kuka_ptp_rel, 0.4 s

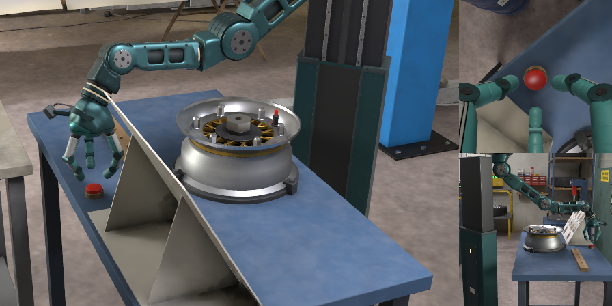R joints 45 47 47 15 -56 156, 525 -407 62, 0 0 -100, -91 42 0, 47, tips 0 -32 152, 27 16 152, -27 16 152. Torso joints 767. Base. Camera 1811 284 813, -86 -26 -44, -31 95 4

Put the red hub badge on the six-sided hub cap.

PTP_REL {A1 0.02, A2 -0.24, A3 1.33, A4 -0.16, A5 -1.04, A6 0.31}
GRIP(47.1)
SET_torso({t1 -16.0})
